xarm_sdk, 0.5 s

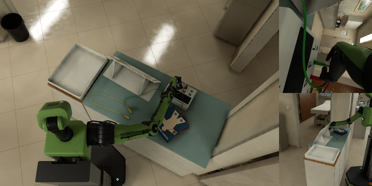R 549 -667 934, 26 -84 -48, 96 26 6, 11, tips 18 28 107, 17 65 108, 7 44 73, -10 40 66. Base. Camera -209 -300 2526, 39 -3 -92, -1 -100 3
arm.set_servo_cartesian([549.1, -666.8, 933.7, 172.8, 61.1, 98.9])
arm.set_gripper_position(102)
arm.move_thumb(17.6, 28.1, 106.7)
arm.move_index(17.4, 65.4, 107.8)
arm.move_middle(6.6, 43.7, 73.3)
arm.move_ring(-9.8, 39.9, 65.6)
base.move(0.0, 0.0, 0.0)

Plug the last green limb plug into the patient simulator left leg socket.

arm.set_servo_cartesian([504.2, -616.3, 966.1, 188.7, 63.6, 122.6])
arm.set_gripper_position(90)
arm.move_thumb(17.4, 28.6, 106.1)
arm.move_index(17.5, 64.8, 107.8)
arm.move_middle(6.6, 43.7, 74.7)
arm.move_ring(-9.8, 40.0, 65.4)
base.move(0.1, 0.0, 0.0)
